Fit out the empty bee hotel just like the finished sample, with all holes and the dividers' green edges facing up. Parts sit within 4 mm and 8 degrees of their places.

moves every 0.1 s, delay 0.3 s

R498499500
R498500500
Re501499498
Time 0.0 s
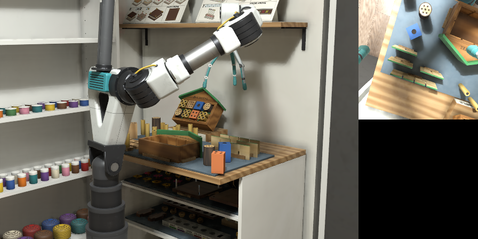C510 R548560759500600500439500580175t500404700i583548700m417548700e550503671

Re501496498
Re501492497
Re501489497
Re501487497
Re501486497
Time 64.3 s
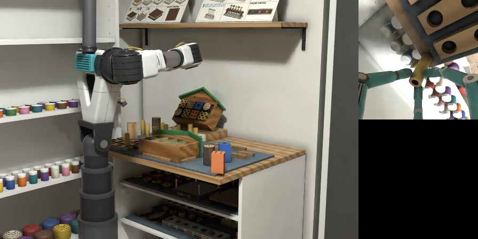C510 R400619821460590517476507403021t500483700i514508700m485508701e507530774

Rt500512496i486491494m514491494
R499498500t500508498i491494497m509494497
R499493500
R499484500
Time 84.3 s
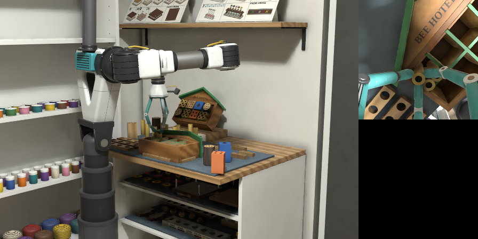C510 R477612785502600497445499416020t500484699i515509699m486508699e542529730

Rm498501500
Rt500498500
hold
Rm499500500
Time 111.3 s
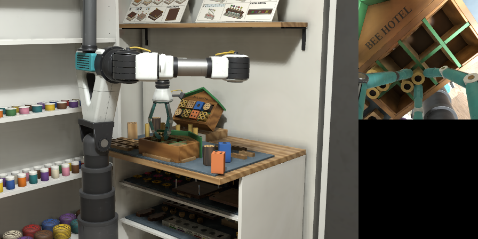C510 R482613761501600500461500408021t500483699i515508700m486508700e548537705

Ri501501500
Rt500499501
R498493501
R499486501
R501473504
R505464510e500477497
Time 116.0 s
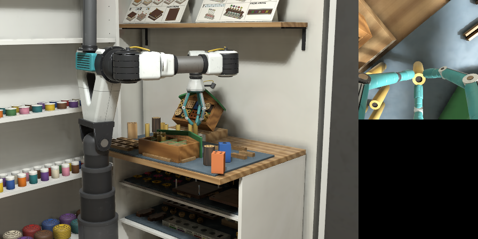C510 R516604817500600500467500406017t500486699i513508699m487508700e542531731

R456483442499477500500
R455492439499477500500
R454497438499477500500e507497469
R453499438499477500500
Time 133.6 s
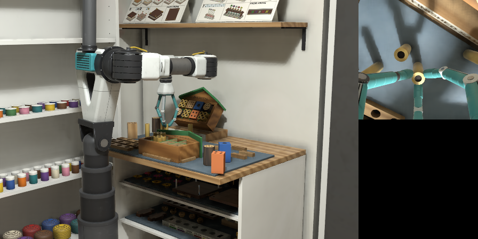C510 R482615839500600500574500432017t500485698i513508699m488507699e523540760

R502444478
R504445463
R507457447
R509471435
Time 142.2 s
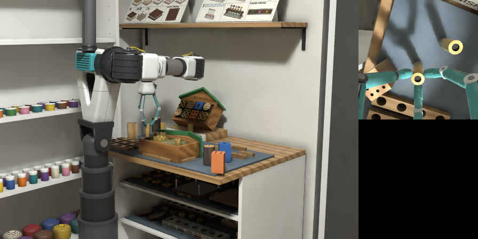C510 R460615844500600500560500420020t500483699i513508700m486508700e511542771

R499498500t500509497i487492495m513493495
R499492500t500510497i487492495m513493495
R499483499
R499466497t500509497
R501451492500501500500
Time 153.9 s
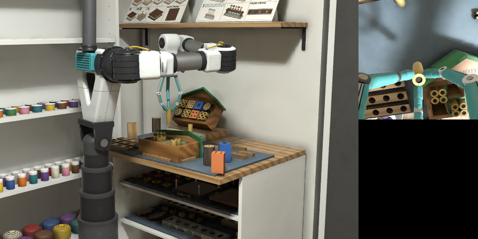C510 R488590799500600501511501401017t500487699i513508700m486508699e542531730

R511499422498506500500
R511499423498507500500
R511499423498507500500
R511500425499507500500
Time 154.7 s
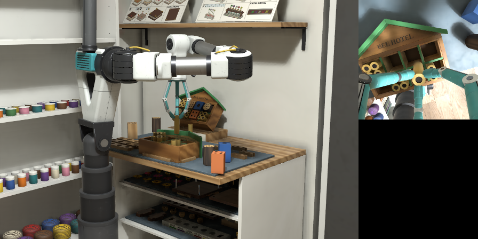C510 R497591751499600501497501400017t500486699i513508700m487508699e547534680

R500503492
hold
R498500500499500500500
hold
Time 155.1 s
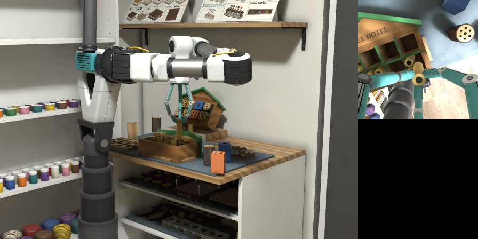C510 R499592741499600500494500400017t500486699i513508700m487508699e545535668

hold
R498503502499500500500
R498508503499500499500
R499518503i484493494e499505498
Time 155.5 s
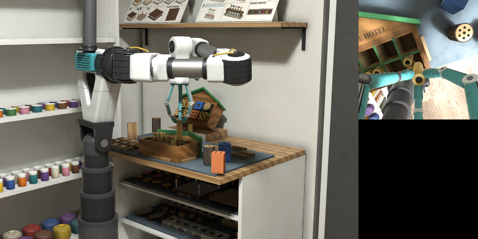C510 R499592741499600499494499400017t500486699i513508700m487508699e545535668

R499526503499500499500
R501531503
R504532504
R506530505
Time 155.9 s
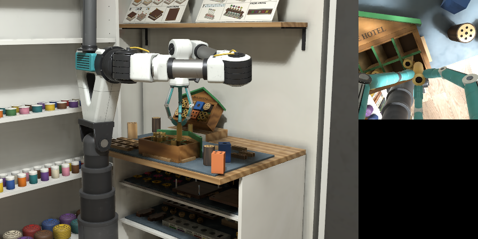C510 R499597742500600498494498400017t500487699i513508700m486508699e545536669

R506527505
R504522504
R501517503t500506498i488494495m511494496
Rt500502500i496498499m504498499
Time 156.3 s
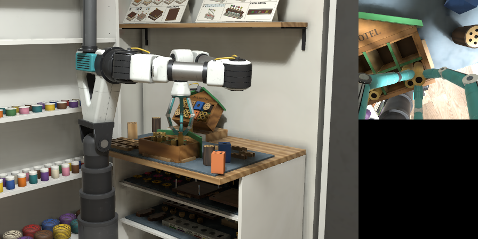C510 R501607743500600498494498400017t500487699i513508700m486508699e545541669

R498506500t500499500i501500500m499500500
Rt500499500i501501500m499501500
Rt500498500i501501500m499501500
Rt500498500i502501500m498501500
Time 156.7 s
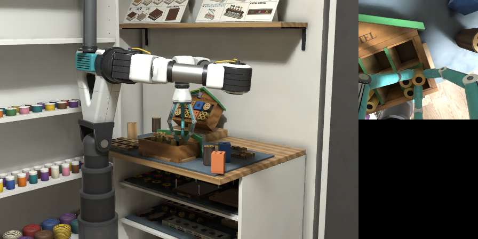C510 R501612744500600498494498400019t500485700i514508700m485508700e545543669

Rt500496500i503502500m497502500
Rm498501500
Rt500497500i502501500
R499497501
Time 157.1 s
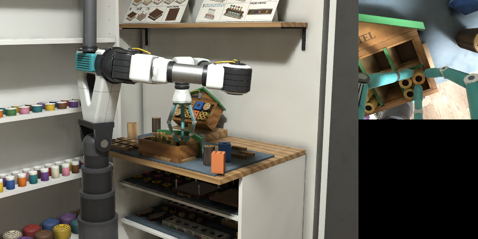C510 R501612744500600498494498400025t500483700i516510700m483510700e545543669

R499491501
R499484504500499500500
R501478519501497500500i500499500
R503476537501495500500t500498500i501500500m499501500
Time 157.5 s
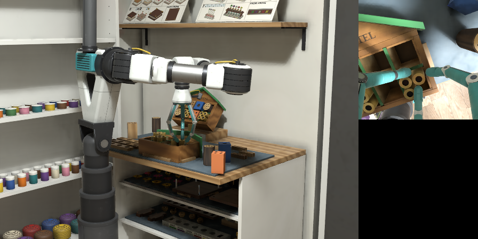C510 R501611744500600498494498400029t500480700i518511700m482510700e545543669

R505480556501494500500
R506486568501493500500e509494563
R507492574501493500500m499500500e506496566
R507496576501492500500e503497564
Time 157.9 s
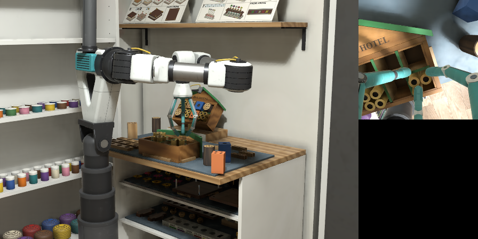C510 R502605753500600499499499400031t500478700i519511700m481511700e547541678

R508498577502492500500
R508499577502492499500
R508499577502492499500
R507499577502492499500
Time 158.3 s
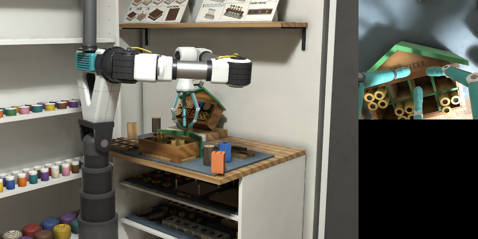C510 R505603776499600499507499400032t500478700i519511700m481511700e548540700

R508500577502492500500
R508500577502492500500
R508500576502492500500
R507500576503492499500
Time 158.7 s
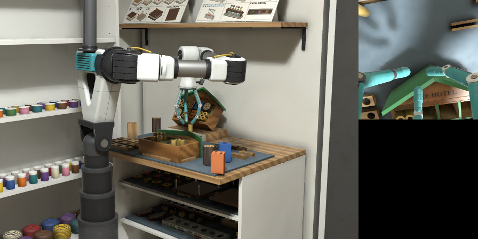C510 R508603801499600500516500401032t500478700i519511700m481511700e545540721

R507504573503492499500
R507508567503493499500
R505512551502494499500
R503514533
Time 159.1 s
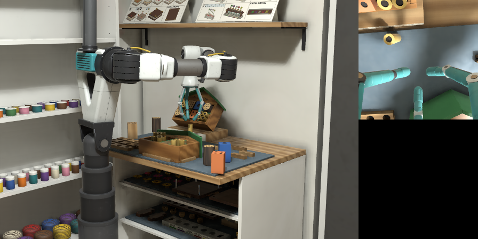C510 R510604825499600501524502403032t500478700i519511700m481511700e538539739

R501511516
hold
hold
hold
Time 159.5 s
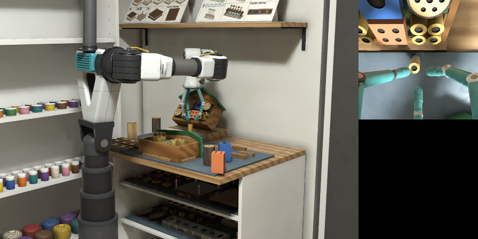C510 R512608838499600502529502404032t500478700i519511700m481511700e532540749

hold
R497505503501499500500
R497511506
R496516506
R497517504t500503500i497498500m503498500
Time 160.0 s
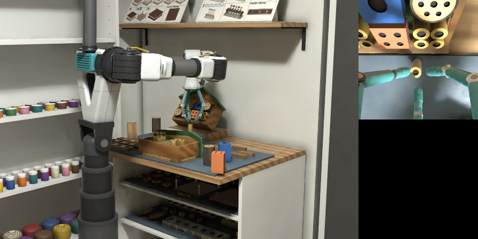C510 R512609839499600503529503404032t500478700i519511700m481511700e532541749

R498513502t500505500i495497500m505497500
R499508501t500505500i495497500m505497500
Rt500505500i495497500m505497500
Rt500505500i495497500m505497500
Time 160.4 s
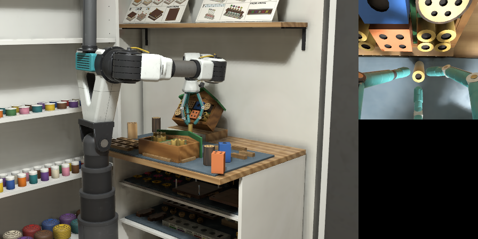C510 R511614840499600504530504405028t500479700i517510700m482510700e531543750

Rt500501499i498499499m502499499
Rt500504498i493496497m507496497
Rt500509497i488493495m512493495
Rt500512496i485491494m515492494
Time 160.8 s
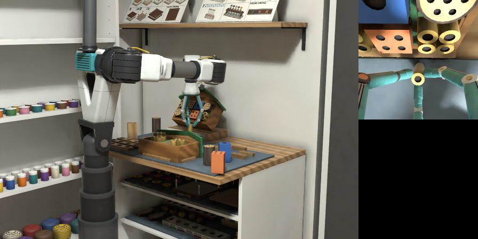C510 R511615840499600504530504405020t500484700i514508700m486508700e531544750

R498498500
R498493500t500510497i485492494
R498484499
R498468497m515491494
R498454493500501499500
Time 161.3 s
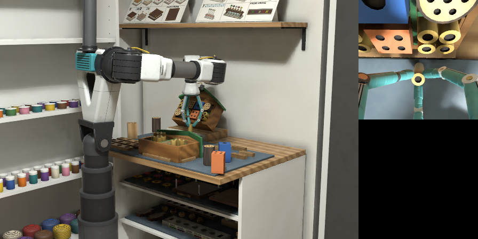C510 R511615840499600504530504405017t500486699i513507700m487508699e531544750

R496445482500502500500
R494445468500503500500
R492455452500503500500
R490468440500503500500
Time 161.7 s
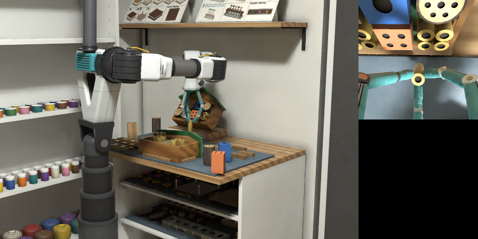C510 R511606839499600504530504405017t500485699i513507700m487508699e532538749

R489481432499504500500
R488490428
R488496427499504500500
R487498426499503501500
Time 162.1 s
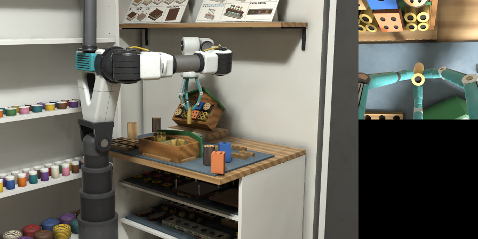C510 R509592825500600505527505404017t500485699i513507700m487507699e539533736

R487500426499504501500
R487500427
R487500427499503500500
R487499427499503500500
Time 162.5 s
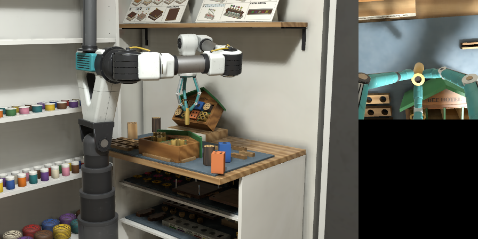C510 R506590802500600505523505403017t500485699i513507700m487507699e546534718

R487499427499504500500
R487500427499504501500i485492494m515493494
R487500427499504501500
R488500427e490500426
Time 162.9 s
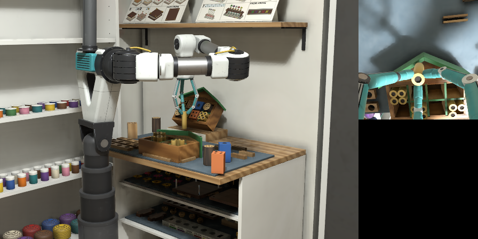C510 R503591778500600505519505402017t500485699i513507700m487507699e549535698

R488500430499503500500e486498426
R488501436499503500500e482498430
R490503451
R493505467
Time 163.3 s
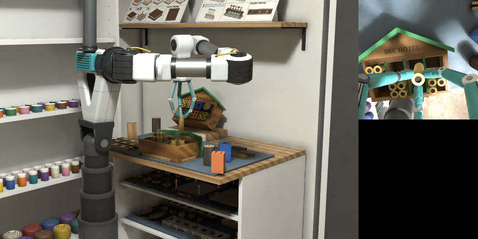C510 R500591755500600506515505401017t500485699i513507700m487508699e547535676

R496505483
R497503494499501500500
hold
R498499500
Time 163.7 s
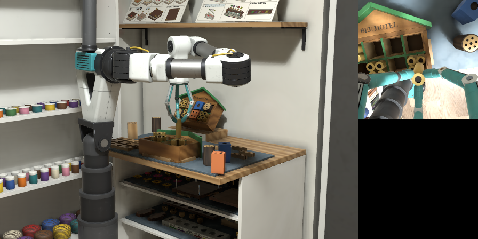C510 R498592740500600505513505401017t500485699i513507700m487508699e543536662

R498499500499500500500
hold
hold
R498501500500500500500
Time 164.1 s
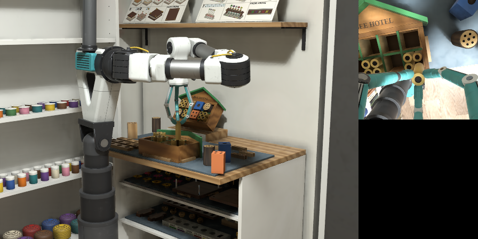C510 R497593739500600505512505401017t500485699i513507700m487508699e543536662

R497503500
R497505500
R498506500
R499507501
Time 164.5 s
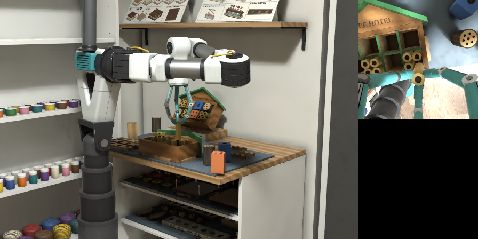C510 R497593739500600504513504401017t500485699i513507700m487508699e543536662

R499507501
R499506502
R499506502
R499506502
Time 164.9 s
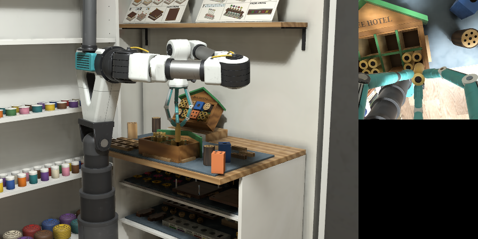C510 R497596739500600504513504401017t500485699i513507700m487508699e543537662

R498507501
R498507501
R498507500
R498506500t500509497i484493494
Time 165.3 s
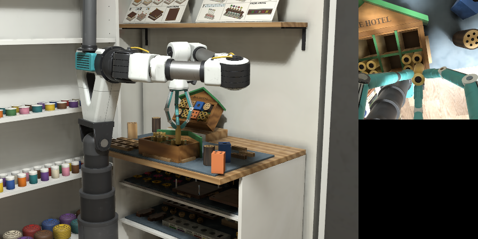C510 R497598739500600504512504401017t500485699i513507700m487508699e543538662

hold
hold
R499500501
hold
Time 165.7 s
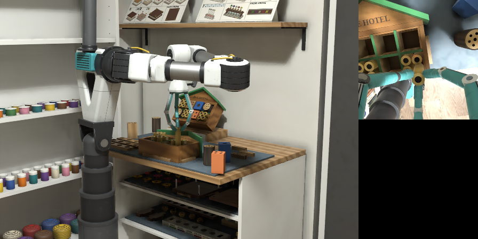C510 R497600739500600504513504401017t500485699i512508700m487508699e542539661

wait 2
R498505500
R498511500
R498519500
R498524500
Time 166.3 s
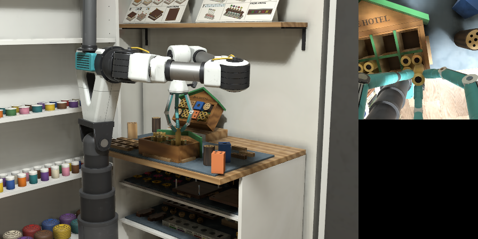C510 R497601739500600504512504401017t500486699i512508700m487508699e542540661

R498523500
R498519500t500507498i488494495m512495496
R498512500t500502500i496498499m504498499
R498507500t500499500i501500500m499500500
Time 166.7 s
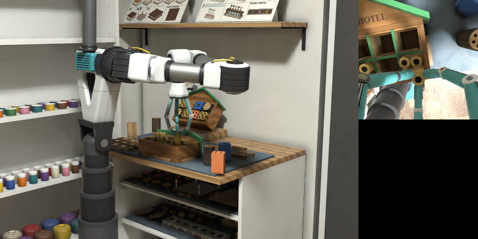C510 R497607739500600504512504401017t500486699i512508700m487508699e542543661

Rt500499500i501501500m499501500
Rt500498500i501501500m499501500
Rt500498500i502501500m498501500
Rt500497500i502501500m498501500
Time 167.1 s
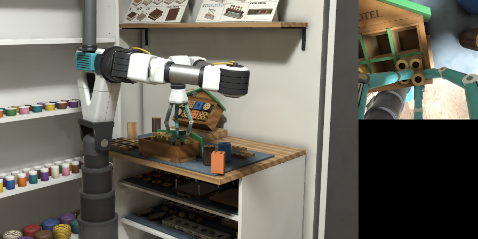C510 R497611739500600504512504401020t500484699i514508700m485508700e542544660

Ri503502500
hold
R499498501
R499492501
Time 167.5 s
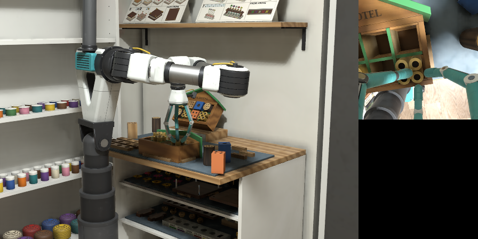C510 R497611739500600504513504401025t500481699i516510700m483510700e542544660

R502487499500501500500t500499501i500499500
R516485493500505500500
R532488485499511500500t500497500i502501500m497502500
R549492478498516500500t500492500i507504500m493504500
